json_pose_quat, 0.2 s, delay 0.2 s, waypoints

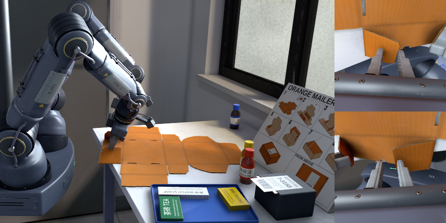R 316 2 852, -30 42 -85, -10 -91 -41, 26. L 316 127 852, -31 -42 -85, 8 -91 42, 26. Base. Camera 389 -1244 1328, 8 96 -28, 100 -7 5
{"right": {"position": [0.316, 0.002, 0.852], "rotation": [0.217, -0.963, 0.014, 0.160], "gripper": 0.026}, "left": {"position": [0.316, 0.127, 0.852], "rotation": [0.217, 0.963, 0.004, -0.163], "gripper": 0.026}, "base": [0.000, 0.000, 0.000]}

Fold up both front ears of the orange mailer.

{"right": {"position": [0.314, -0.018, 0.862], "rotation": [0.218, -0.962, 0.015, 0.162]}, "left": {"position": [0.318, 0.147, 0.862], "rotation": [0.219, 0.962, 0.002, -0.164]}, "base": [0.001, 0.000, -0.001]}
